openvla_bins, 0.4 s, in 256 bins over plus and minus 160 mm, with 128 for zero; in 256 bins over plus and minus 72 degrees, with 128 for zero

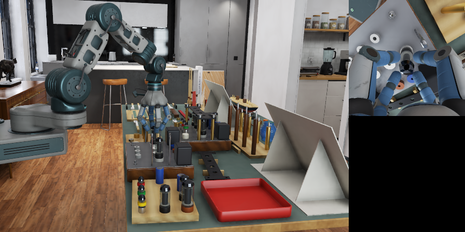R -85 47 1352, -2 98 21, 95 -5 31, 39, tips 0 -29 157, 29 0 157, 0 29 158, -29 0 158. Base. Camera 470, 2 -98 -21

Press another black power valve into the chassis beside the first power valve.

138 81 90 128 123 127 69 128 128 128 128 128 128 128 128 128 128 128 128 128 128 128
